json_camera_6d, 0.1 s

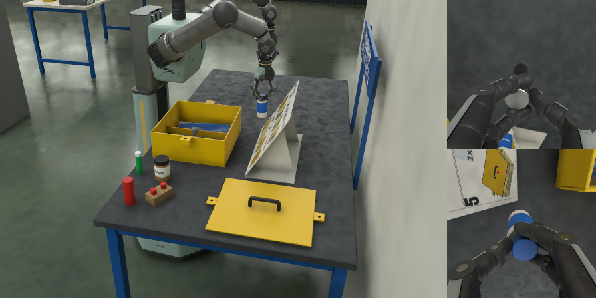R 182 -244 1962, -3 87 49, -99 -10 13, 26, tips 0 -19 144, 23 0 144, 0 24 147, -23 14 146. L 225 -458 2181, 0 88 48, 100 2 -2, 24, tips 0 17 144, 23 6 142, 0 -25 147, -23 8 142. Base. Camera 912, 1 -87 -49
{"right": {"position": [0.182, -0.244, 1.962], "rotation": [-0.163, 0.481, -0.862, -0.986, -0.102, 0.129], "gripper": 0.026, "thumb": [0.000, -0.019, 0.144], "index": [0.023, 0.000, 0.144], "middle": [0.000, 0.024, 0.147], "ring": [-0.023, 0.014, 0.146]}, "left": {"position": [0.225, -0.458, 2.181], "rotation": [0.027, -0.483, 0.875, 1.000, 0.016, -0.022], "gripper": 0.024, "thumb": [0.000, 0.017, 0.144], "index": [0.023, 0.006, 0.142], "middle": [0.000, -0.025, 0.147], "ring": [-0.023, 0.008, 0.142]}, "base": [0.000, 0.000, 0.000]}

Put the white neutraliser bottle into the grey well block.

{"right": {"position": [0.178, -0.276, 1.945], "rotation": [-0.214, 0.475, -0.854, -0.976, -0.128, 0.174], "gripper": 0.011, "thumb": [0.000, -0.005, 0.139], "index": [0.023, -0.002, 0.143], "middle": [0.000, 0.010, 0.143], "ring": [-0.023, 0.007, 0.144]}, "left": {"position": [0.226, -0.458, 2.181], "rotation": [0.027, -0.483, 0.875, 1.000, 0.016, -0.022], "gripper": 0.009, "thumb": [0.000, 0.004, 0.139], "index": [0.023, 0.006, 0.142], "middle": [0.000, -0.003, 0.139], "ring": [-0.023, 0.008, 0.142]}, "base": [0.000, 0.000, 0.001]}
